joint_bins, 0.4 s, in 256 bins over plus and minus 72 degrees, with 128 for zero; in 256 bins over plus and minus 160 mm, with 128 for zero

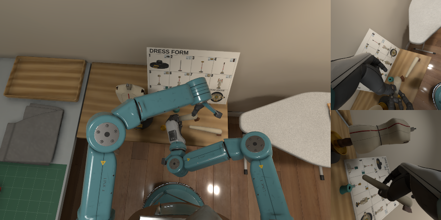R joints 85 1 -116 106 0 -102 82, 489 33 189, 69 -30 -66, 71 47 53, 6, tips 16 32 124, 17 61 125, 7 45 63. L joints 120 3 -112 75 106 -65 44, 507 -33 302, -28 14 -95, -87 39 32, 30, tips 15 -15 125, 15 -78 125, 6 -43 74. Torso joints 350. Base. Camera 217 65 1095, 33 3 -95, 7 -100 -1

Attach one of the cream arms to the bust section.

128 128 128 128 128 128 128 0 128 128 128 128 128 128 128 128 128 123 129 127 129 127 130 129 77 128 127 128 128 129 128 128 128 128 128 128 128 128
